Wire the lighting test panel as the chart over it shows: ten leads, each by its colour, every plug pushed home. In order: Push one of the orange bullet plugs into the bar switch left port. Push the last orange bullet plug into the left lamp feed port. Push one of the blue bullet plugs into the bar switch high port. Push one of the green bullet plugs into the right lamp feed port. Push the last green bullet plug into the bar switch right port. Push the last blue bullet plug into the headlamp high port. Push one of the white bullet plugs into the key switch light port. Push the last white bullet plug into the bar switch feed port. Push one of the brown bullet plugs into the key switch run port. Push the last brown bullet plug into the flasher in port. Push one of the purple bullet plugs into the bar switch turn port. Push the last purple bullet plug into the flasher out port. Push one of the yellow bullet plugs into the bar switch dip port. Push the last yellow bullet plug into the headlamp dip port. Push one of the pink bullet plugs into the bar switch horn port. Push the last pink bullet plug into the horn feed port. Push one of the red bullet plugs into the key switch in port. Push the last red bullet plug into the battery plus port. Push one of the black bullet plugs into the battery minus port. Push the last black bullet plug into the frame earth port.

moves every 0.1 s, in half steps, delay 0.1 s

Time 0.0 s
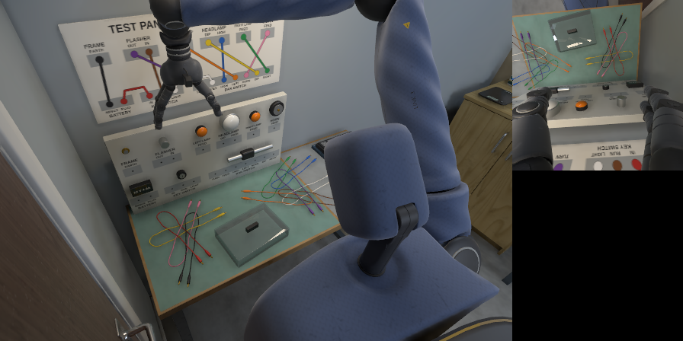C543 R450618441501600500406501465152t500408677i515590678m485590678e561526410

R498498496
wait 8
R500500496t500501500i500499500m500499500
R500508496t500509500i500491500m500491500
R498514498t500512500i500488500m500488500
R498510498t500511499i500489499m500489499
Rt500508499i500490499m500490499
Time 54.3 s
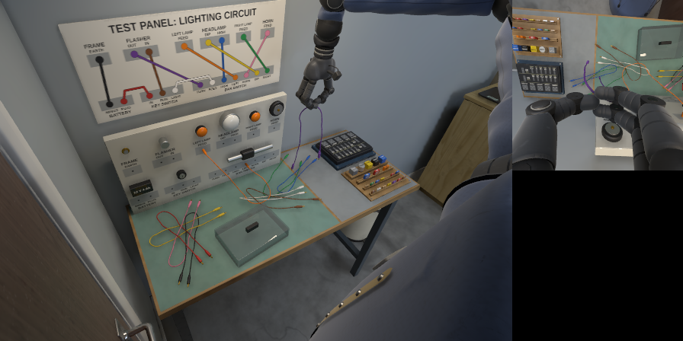C543 R553631480500600500412500452000t500491657i515505659m485503659e653532440

hold
hold
hold
hold
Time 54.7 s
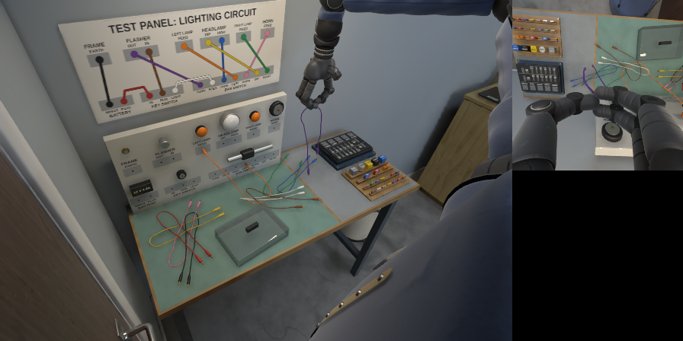C543 R553631480500600500412500452000t500491657i515505659m485503659e653532440

hold
hold
hold
hold
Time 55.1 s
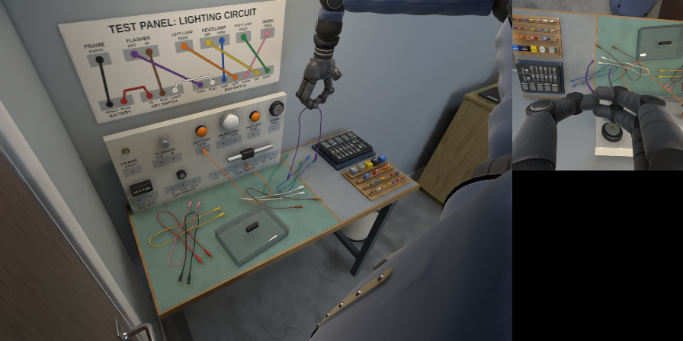C543 R553631480500600500412500452000t500491657i515505659m485503659e653532440

hold
hold
hold
hold
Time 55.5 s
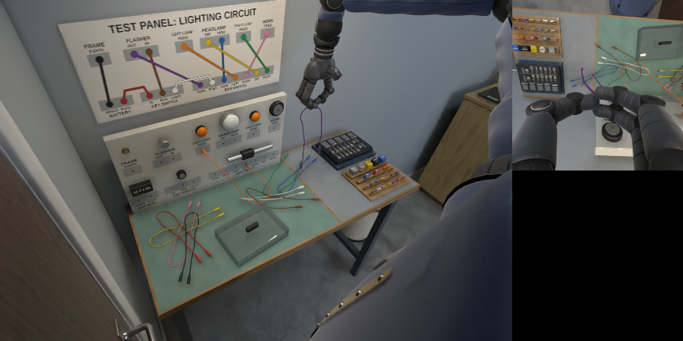C543 R553631480500600500412500452000t500491657i515505659m485503659e653532440

hold
hold
hold
hold
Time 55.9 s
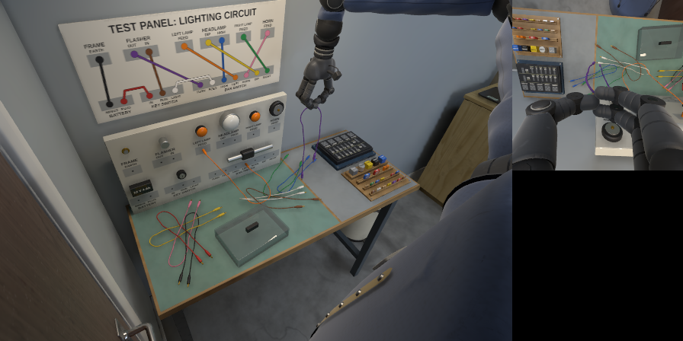C543 R553631480500600500412500452000t500491657i515505659m485503659e653532440

hold
hold
hold
hold
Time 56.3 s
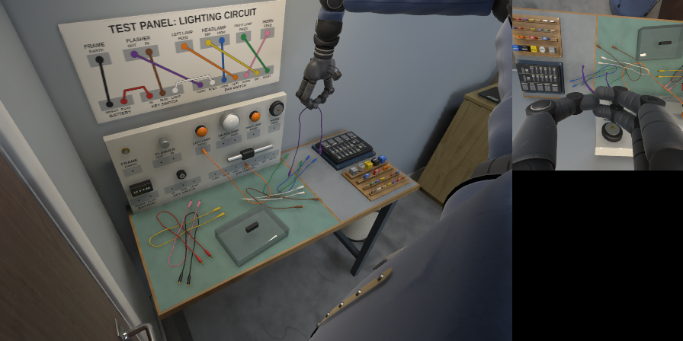C543 R553631480500600500412500452000t500491657i515505659m485503659e653532440

hold
hold
hold
hold
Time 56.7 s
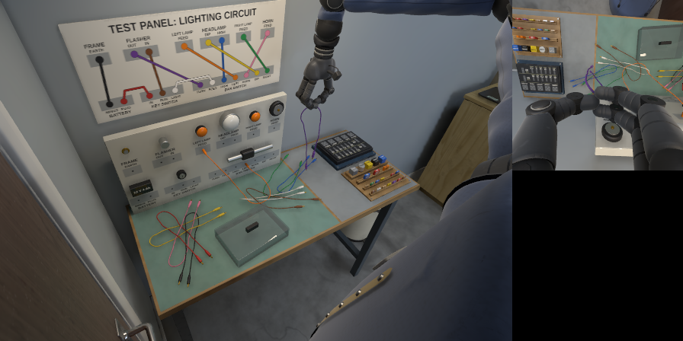C543 R553631480500600500412500452000t500491657i515505659m485503659e653532440

hold
hold
hold
hold
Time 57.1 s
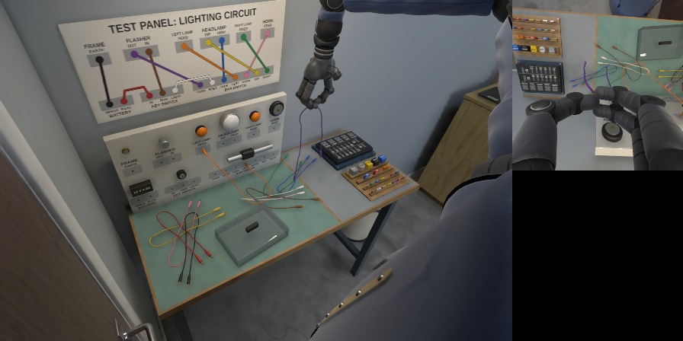C543 R553631480500600500412500452000t500491657i515505659m485503659e653532440

hold
hold
hold
hold
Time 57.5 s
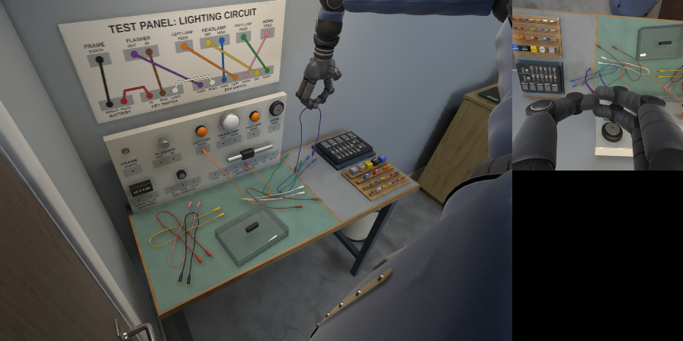C543 R553631480500600500412500452000t500491657i515505659m485503659e653532440

hold
hold
hold
hold
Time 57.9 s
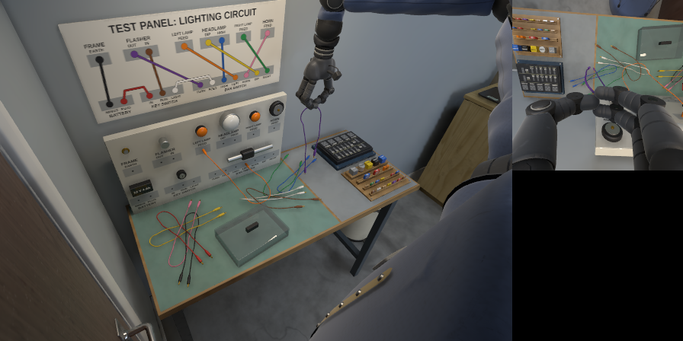C543 R553631480500600500412500452000t500491657i515505659m485503659e653532440

hold
hold
hold
hold
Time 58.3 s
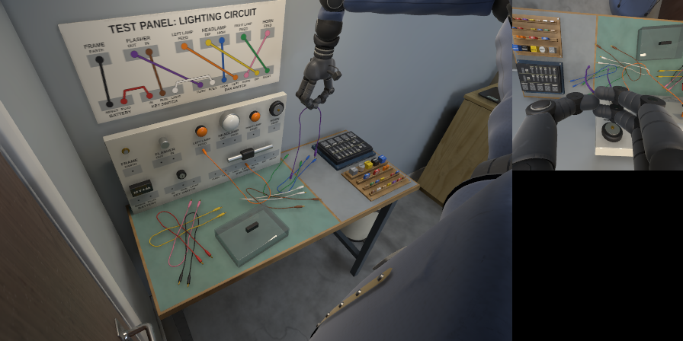C543 R553631480500600500412500452000t500491657i515505659m485503659e653532440

hold
hold
hold
hold
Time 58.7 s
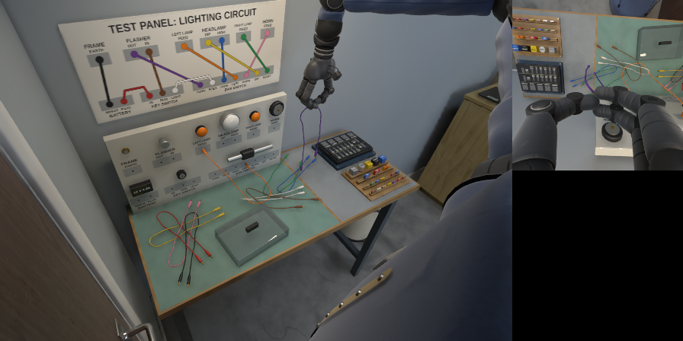C543 R553631480500600500412500452000t500491657i515505659m485503659e653532440

hold
hold
hold
hold
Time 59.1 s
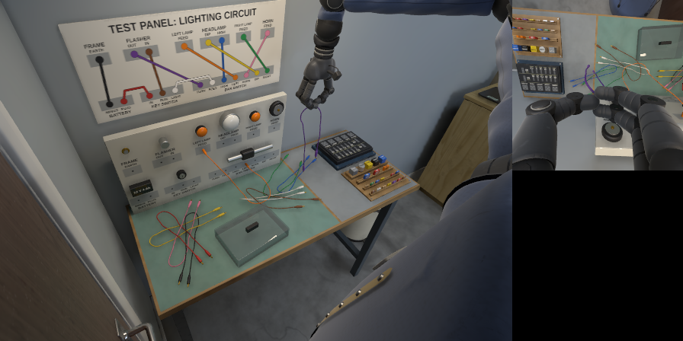C543 R553631480500600500412500452000t500491657i515505659m485503659e653532440

hold
hold
hold
hold
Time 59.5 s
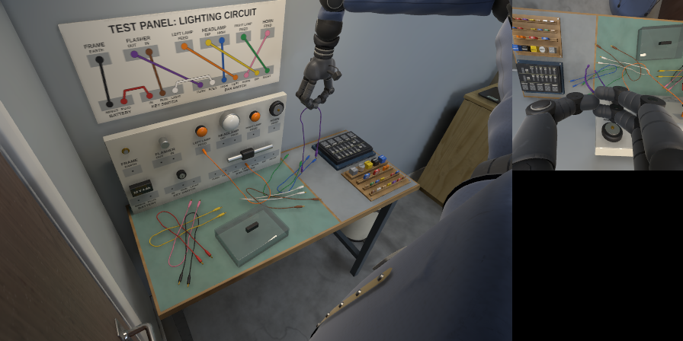C543 R553631480500600500412500452000t500491657i515505659m485503659e653532440

hold
hold
hold
hold
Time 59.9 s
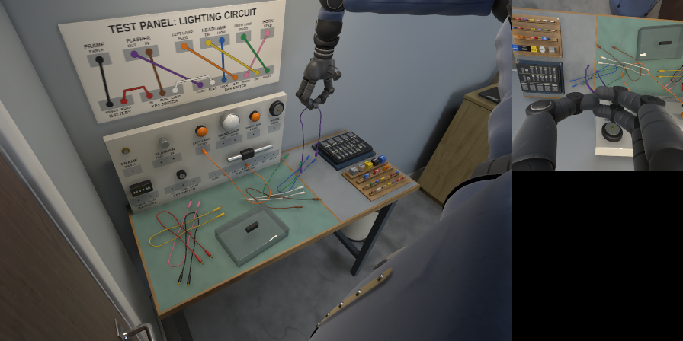C543 R553631480500600500412500452000t500491657i515505659m485503659e653532440

hold
hold
hold
hold
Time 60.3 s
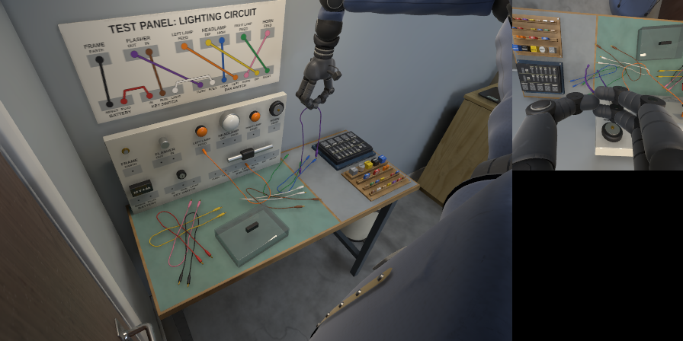C543 R553631480500600500412500452000t500491657i515505659m485503659e653532440

hold
hold
hold
hold
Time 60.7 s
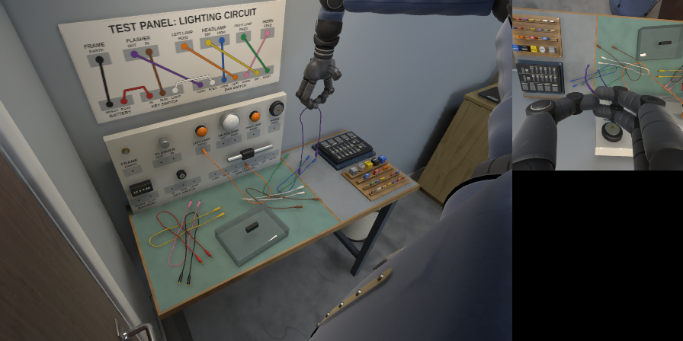C543 R553631480500600500412500452000t500491657i515505659m485503659e653532440

hold
hold
R500498484e500496498
R499500468e506496496
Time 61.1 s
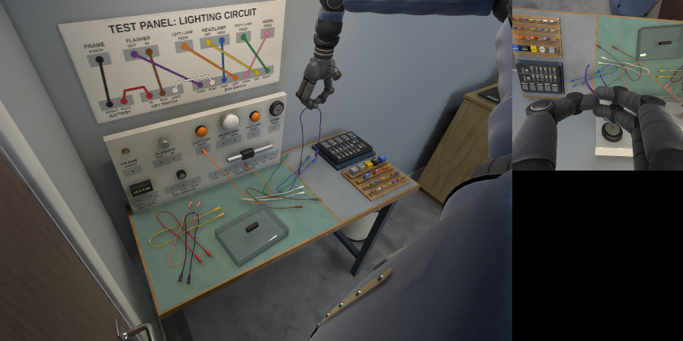C543 R553631480500600500412500452000t500491657i515505659m485503659e653532440

R499500448e514500494
R500502432
R500504422
R500506418
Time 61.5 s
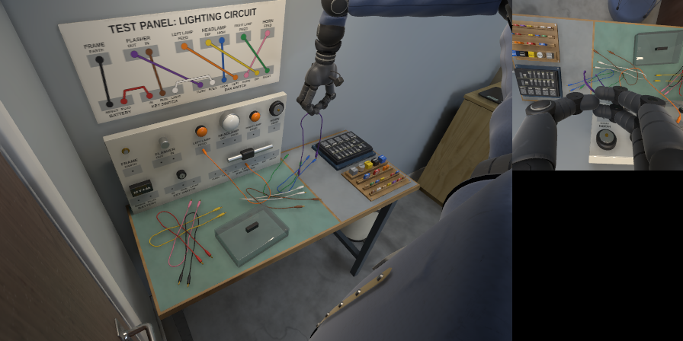C543 R553632468500600501412500452000t500491657i515505659m485503659e657532438

R498506418
R498504418e510504496
R498504416e510502496
R498504416e508502496
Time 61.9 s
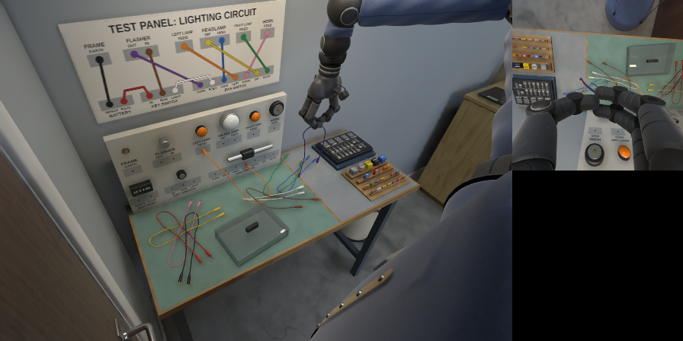C543 R553634450500600501412500452000t500491657i515505659m485503659e659532437

R500506418
R500508422
R500516436
R501526452
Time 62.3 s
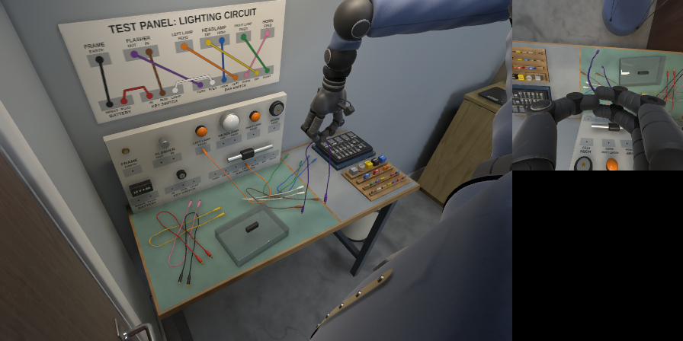C543 R553635435500600501412500452000t500491657i515505659m485503659e659532437

R501538472
R504548490
R512556500e512530502
R518560506
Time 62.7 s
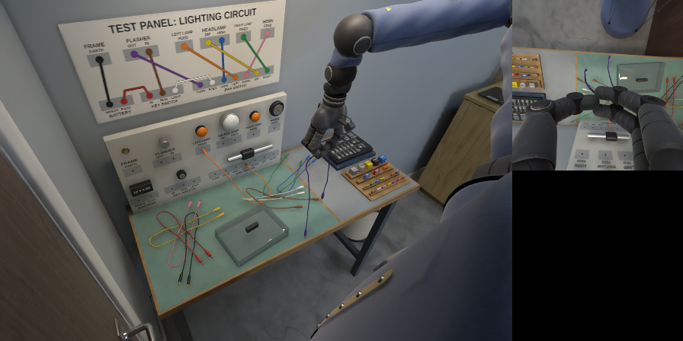C543 R554646429500600500412500452000t500491657i515505659m485503659e658537439

R524564507
R528566511
R530568515e528544493
R534570517e534540489
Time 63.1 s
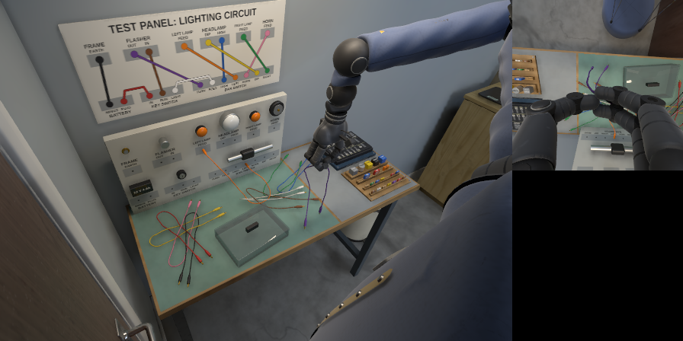C543 R559659431500600500412500452000t500491657i515505659m485503659e662544439

R541570521
R547570525
R551570527
R555570531
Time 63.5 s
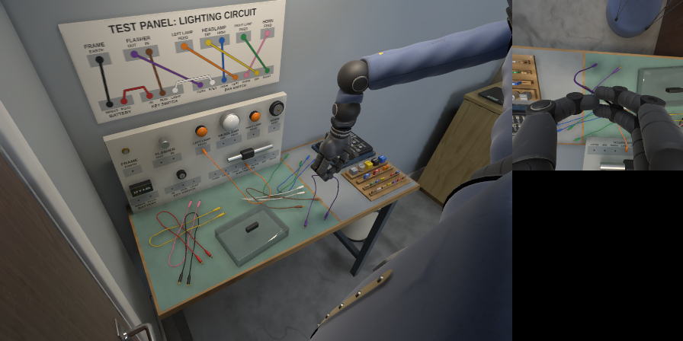C543 R569678437500600499413500452000t500491657i515505659m485503659e671556435

R555570529e539536477
R555570529
R553568531
R555568531502500500500
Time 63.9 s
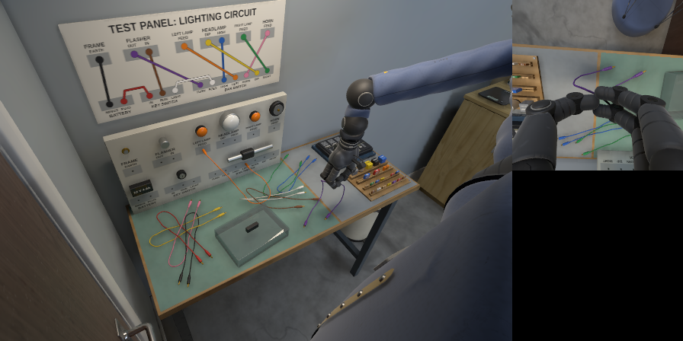C543 R580692444500600499413500451000t500491657i515505659m485503659e677562432

R557566533
R559566532e526522481
R559566532e520518485
R555564531
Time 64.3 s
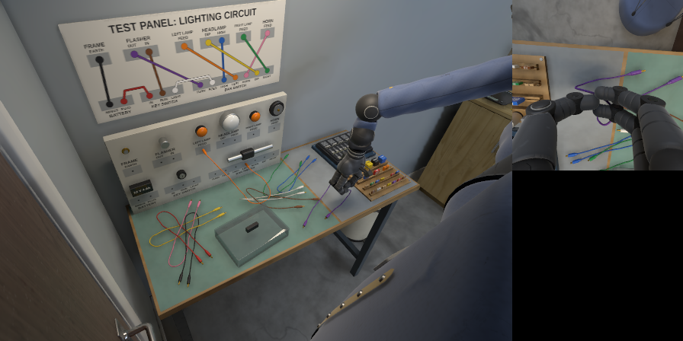C543 R593709451500600499413500451000t500491657i515505659m485503659e683568428

R549558527
R539550521
R522536511
R510520504
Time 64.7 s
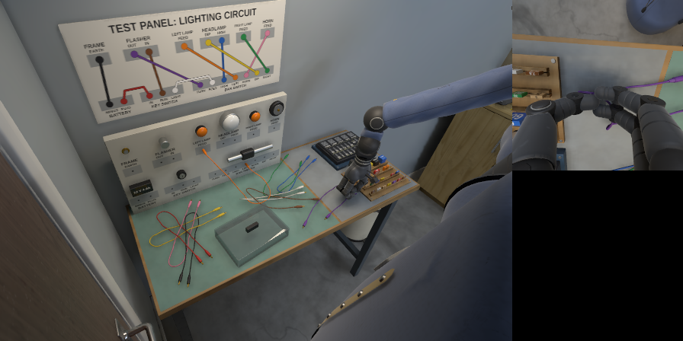C543 R605724458500600499413500451000t500491657i515505659m485503659e685572426

R502506500t500497500i500504500m500505501
Rt500486502i500517501m500518502
Rt500478502i500525501m500523501
Rt500481502i500521501m500522501
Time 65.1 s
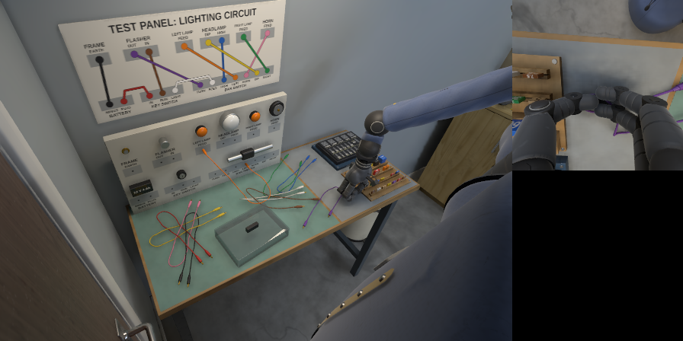C543 R605726459500600500413500451000t500487657i515509659m485509659e685572427

Rm500513500
Rt500496500
hold
hold
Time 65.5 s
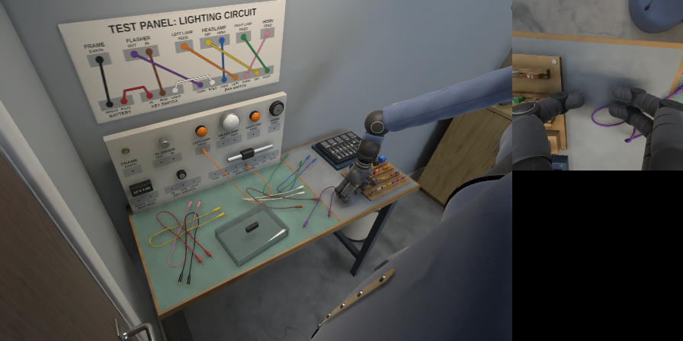C543 R605726459500600500413500451039t500468659i515530660m485530660e685572426

hold
hold
R500494498
R500490498
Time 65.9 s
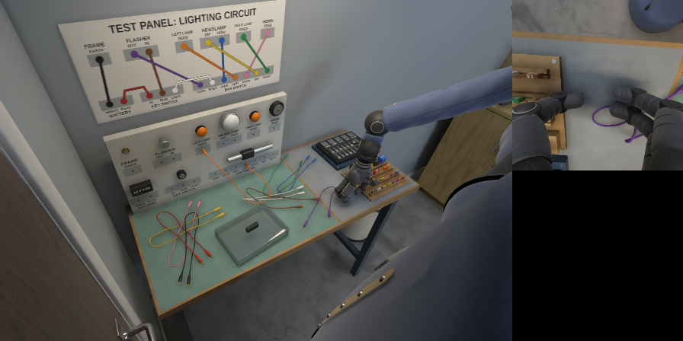C543 R605726459500600500413500451040t500468659i515530660m485530660e685572426

R500482496
R500474496
R500462496
R500456496
